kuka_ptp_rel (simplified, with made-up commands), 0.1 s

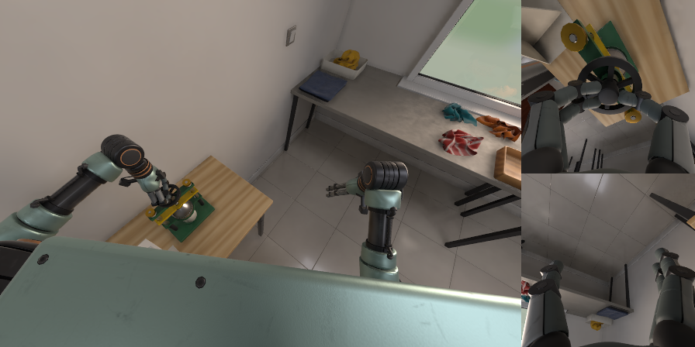R joints 0 7 127 1 -110 -89, 436 -283 264, 27 -11 -96, 1 99 -12, 126, tips 0 -75 146, 12 74 147, -12 74 147. L joints -11 60 123 61 -97 -132, 351 384 262, -4 -3 -100, 94 34 -5, 20, tips 0 21 129, 12 -16 131, -12 -16 132. Torso joints 895. Base. Camera 122 10 842, 53 6 -85, 12 -99 0

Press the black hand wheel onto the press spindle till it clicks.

L: PTP_REL {A1 0.04, A2 -0.06, A3 -0.04, A4 -0.03, A5 -0.05, A6 -0.04}
L: GRIP(24.9)
L: SET_thumb({thumb_x 0.0, thumb_y 1.4, thumb_z 0.1})
L: SET_index({index_x 0.0, index_y -1.0, index_z 0.2})
L: SET_middle({middle_x 0.0, middle_y -1.0, middle_z 0.2})
